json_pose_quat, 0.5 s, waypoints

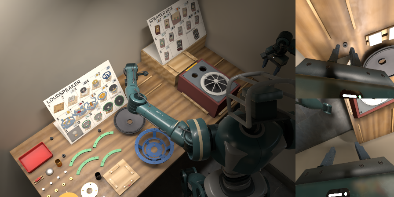R 413 -269 314, -1 -1 -100, 90 44 -1, 62. L 563 446 51, 0 -1 -100, -100 -1 0, 31. Base. Camera -495 493 1430, 58 -7 -81, -13 -99 0
{"right": {"position": [0.413, -0.269, 0.314], "rotation": [0.000, -0.530, -0.848, 0.007], "gripper": 0.062}, "left": {"position": [0.563, 0.446, 0.051], "rotation": [0.003, 0.712, -0.702, 0.005], "gripper": 0.031}, "base": [0.000, 0.000, 0.000]}

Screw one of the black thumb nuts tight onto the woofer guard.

{"left": {"position": [0.562, 0.447, 0.020], "rotation": [0.001, 0.782, -0.623, 0.006]}}
